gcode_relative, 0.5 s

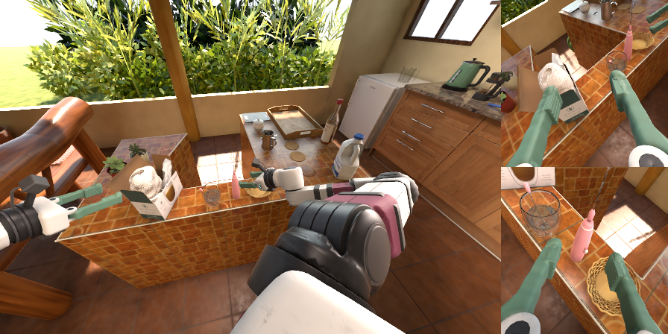R 358 -460 170, 82 -7 -57, -9 -100 -1, 56. L 558 -96 322, 16 -89 -42, -98 -17 0, 62. Camera 96 -71 660, 40 -63 -67, -84 -54 0

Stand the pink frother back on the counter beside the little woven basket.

M2
